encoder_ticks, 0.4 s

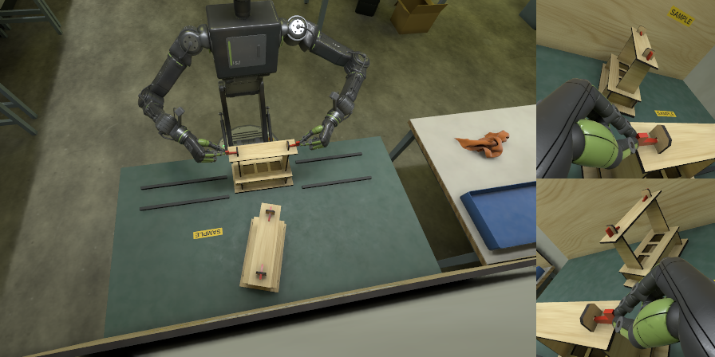R joints 25 47 -13 110 83 -52 48, 509 -167 238, 3 90 -43, 100 -3 0, 0, tips 15 40 124, 18 51 126, 6 44 68, -10 41 61, -21 40 55. L joints 50 62 -52 105 103 -31 42, 519 148 237, -3 -90 -43, -100 3 0, 0, tips 14 -40 124, 17 -52 126, 6 -44 68, -10 -41 61, -22 -40 55. Torso joints 440. Base. Camera 1043 -130 1050, -43 12 -89, 20 98 4
2329,2580,1901,3295,2997,1461,2594,0,15,40,124,18,51,126,6,44,68,-10,41,61,-21,40,55,2616,2751,1462,3247,3218,1700,2528,0,14,-40,124,17,-52,126,6,-44,68,-10,-41,61,-22,-40,55,440,0,0,2048

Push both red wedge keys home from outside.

2336,2565,1882,3304,2967,1465,2618,0,15,43,123,18,49,125,6,44,68,-10,41,61,-21,39,56,2628,2738,1443,3260,3172,1711,2576,0,15,-47,122,19,-43,123,6,-44,69,-10,-41,62,-21,-39,56,440,0,0,2048
